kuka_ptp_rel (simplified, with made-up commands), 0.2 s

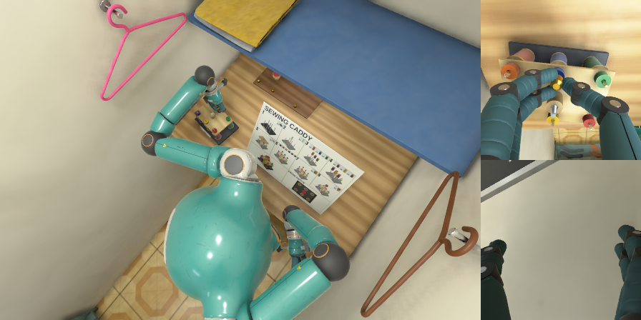R joints 136 -11 -124 101 131 -114 39, 266 -113 109, 17 -99 -1, 35 7 -93, 126, tips 0 -75 146, 12 74 147, -12 74 147. L joints -62 16 83 123 -90 100 -90, -116 554 114, 0 0 -100, 77 -63 0, 4, tips 0 9 145, 12 -12 147, -12 -12 146. Torso joints 414. Base. Camera 162 35 1073, -15 28 -95, 99 10 -13

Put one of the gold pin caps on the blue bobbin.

L: PTP_REL {A1 0.23, A2 -0.15, A3 -0.40, A4 0.02, A5 -0.44, A6 -0.20, A7 -0.09}
L: GRIP(0.0)
